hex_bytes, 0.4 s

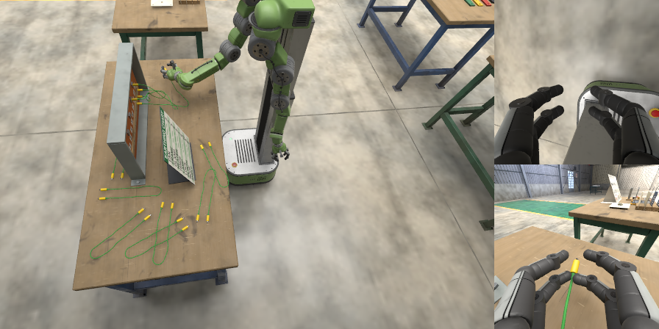R -409 1195 1347, -60 32 73, 77 0 64, 21, tips 18 -19 146, 18 18 146, -18 1 138, -18 -16 146. L 358 1541 944, 29 96 -7, -95 27 -14, 40, tips 18 28 147, 18 -28 147, -18 -28 147, -18 28 147. Base. Camera 2112, 7 87 49, 100 -8 0

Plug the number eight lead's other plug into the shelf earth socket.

AC35A45F0CB883566FD4F8008008008008008008008008008008008007FF800800800800800AE1800800800800800800800800800800800800800800800
